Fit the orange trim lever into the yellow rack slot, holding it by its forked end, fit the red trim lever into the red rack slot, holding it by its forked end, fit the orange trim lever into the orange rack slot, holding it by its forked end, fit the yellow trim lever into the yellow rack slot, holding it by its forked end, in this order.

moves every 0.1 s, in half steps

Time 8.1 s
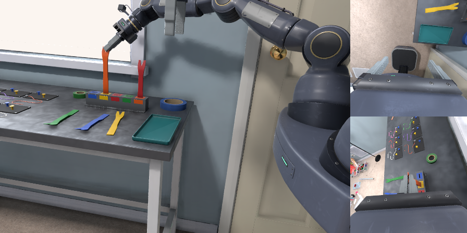C519 R439536518429569485517537591003e547488486 L505511412500600500519500598110e551441349

R503542497
R502536496
R503528497
R503518497500500500535
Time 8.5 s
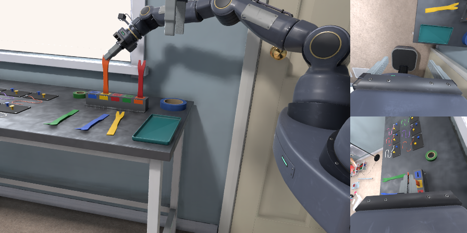C519 R439544518429569486517536592003e547490487 L505511412500600500519500598110e551441349

hold
R502500496
hold
hold
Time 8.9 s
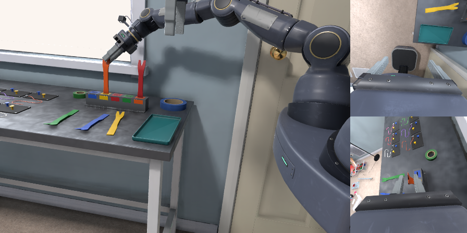C519 R439545518429569485517537591034e547491487 L505511412500600500519500598110e551441349

hold
hold
hold
R515474506
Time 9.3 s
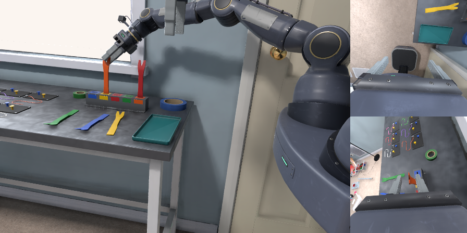C519 R439545518429569485517537591038e547491487 L505511412500600500519500598110e551441349

R534452514
R566446511500498497500
R590460500497496493500
R608474487497496490500
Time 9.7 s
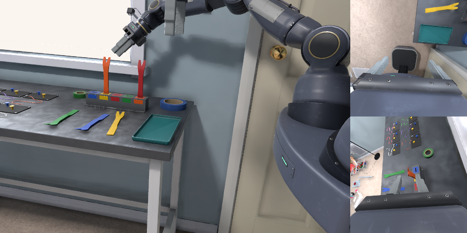C519 R450536520431571484517537591038e557479489 L505511412500600500519500598110e551441349

R613486478497494487500
R615494474496494485500
R615496477496494485500
R593498481496494488500
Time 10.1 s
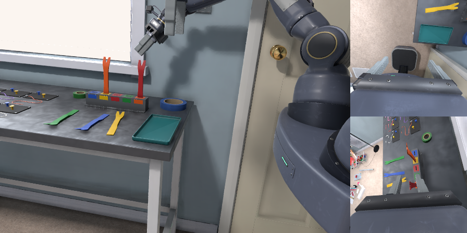C519 R473535516438576480517538591038e573463489 L505511412500600500519500598110e551441349

R568498486497496490500
R537498488
hold
R503498497500498500500
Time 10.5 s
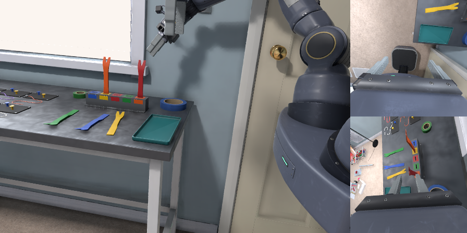C519 R482534514442578478517538591038e578459488 L505511412500600500519500598110e551442349

hold
hold
R489514493
R477532490
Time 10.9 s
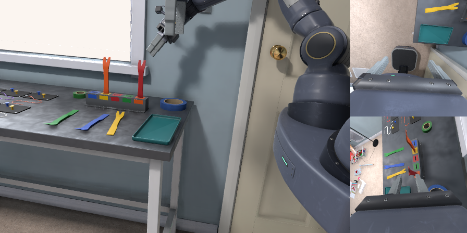C519 R481535514442578478517538591038e577460488 L505511412500600500519500598110e551441349

R473538489
R477532490
R480528491
R482524491
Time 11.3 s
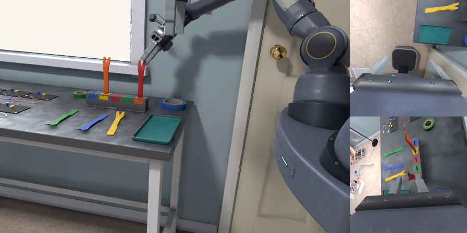C519 R476543513442578478517538591038e572465490 L505511412500600500519500598110e551441349

R489514493
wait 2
R503496497500500500462
hold
R500498497
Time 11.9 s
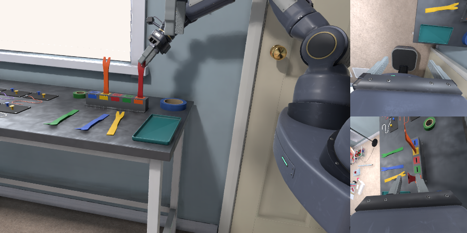C519 R474545512442578478517538591038e571466490 L505511412500600500519500598110e551441349

hold
hold
hold
hold
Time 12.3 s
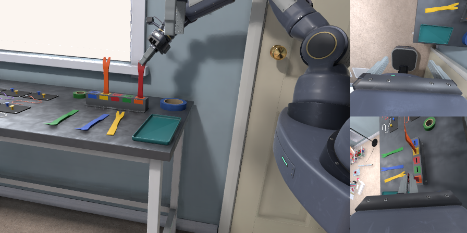C519 R474545512442578478517538591004e571466490 L505511412500600500519500598110e551441349

hold
hold
hold
R503474497
R503450497
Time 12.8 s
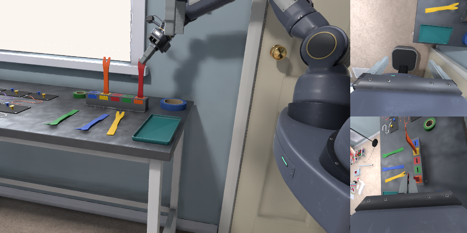C519 R474542512442578478517538591003e571465490 L505511412500600500519500598110e551441349

R502434499
R499436498
R477452500
R457474501
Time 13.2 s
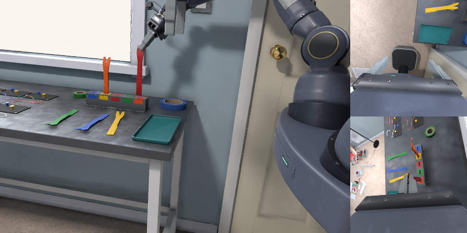C519 R472531512442578478517538591003e572462487 L505511412500600500519500598110e551441349

R440494505
R435500506503500500500
R435502506
R435500506
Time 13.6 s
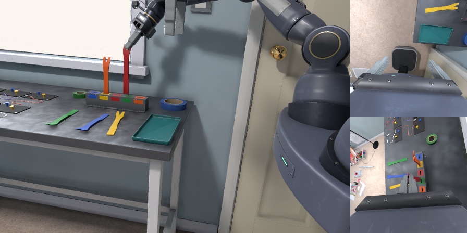C519 R458532514442579478517537591003e560471487 L505511412500600500519500598110e551441349

R445500506
R458500503
R477498500
hold
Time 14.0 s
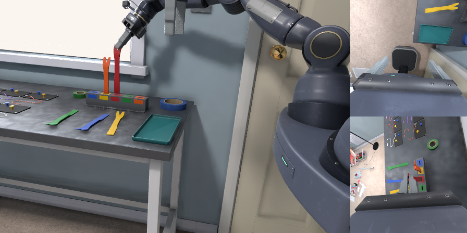C519 R450532515442579478517537591003e551481486 L505511412500600500519500598110e551441349

hold
hold
R501502502
R502506506
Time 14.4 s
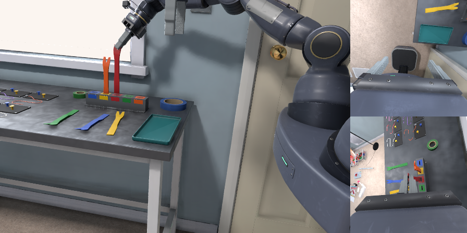C519 R450532515442579478517537591003e551481486 L505511412500600500519500598110e551441349

R503506503
R503504500
R503508497
R503510497
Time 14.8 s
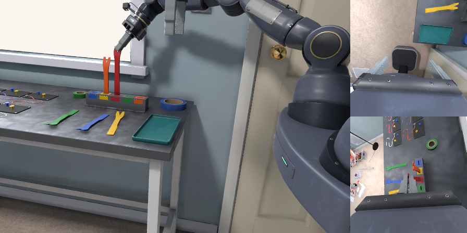C519 R450534516442579478517537591003e551483486 L505511412500600500519500598110e551441349

R502508496
hold
hold
hold
R503514497
